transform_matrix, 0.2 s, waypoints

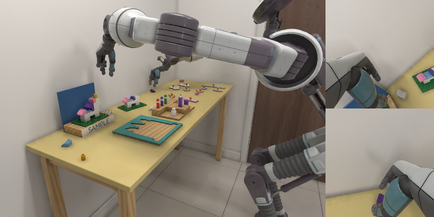R 957 -182 74, 19 32 -93, 85 -52 -1, 28, tips 21 24 153, 22 92 155, 9 54 93. L 900 349 255, 0 1 -100, -98 18 0, 26, tips 21 -26 153, 22 -90 155, 9 -54 93. Base. Camera 91 1189 461, 46 -82 -34, -87 -49 -1
right matrix: 0.484 0.855 0.187 0.957 0.793 -0.519 0.320 -0.182 0.370 -0.007 -0.929 0.074; gripper: 0.028; thumb: 0.021 0.024 0.153; index: 0.022 0.092 0.155; middle: 0.009 0.054 0.093
left matrix: -0.184 -0.983 0.004 0.900 -0.983 0.184 0.007 0.349 -0.008 -0.002 -1.000 0.255; gripper: 0.026; thumb: 0.021 -0.026 0.153; index: 0.022 -0.090 0.155; middle: 0.009 -0.054 0.093
base: 0.000 0.000 0.000

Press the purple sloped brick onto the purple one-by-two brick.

right matrix: 0.494 0.846 0.201 0.960 0.778 -0.533 0.333 -0.199 0.388 -0.008 -0.921 0.051; index: 0.021 0.092 0.155
left matrix: -0.186 -0.983 0.004 0.900 -0.983 0.186 0.010 0.349 -0.010 -0.002 -1.000 0.256; index: 0.021 -0.090 0.155; middle: 0.009 -0.054 0.092
